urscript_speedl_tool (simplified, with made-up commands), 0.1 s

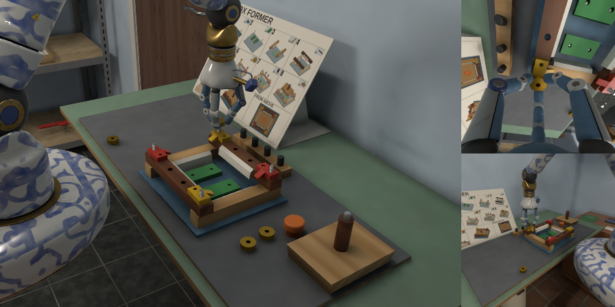R -9 497 987, -1 100 2, -96 0 -27, 22, tips 0 -18 146, 16 9 146, -18 11 147. Base. Camera 609, 2 51 86, 100 -3 0

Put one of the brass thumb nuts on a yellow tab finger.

speedl(in_tool([-0.002, 0.001, 0.027, 0.00, 0.00, 0.00]), a=5)
rq_move(242)
set_thumb([0.000, 0.000, 0.000])
set_index([0.000, 0.000, 0.000])
set_middle([0.000, 0.000, 0.000])
set_base([0.000, 0.000, 0.00])
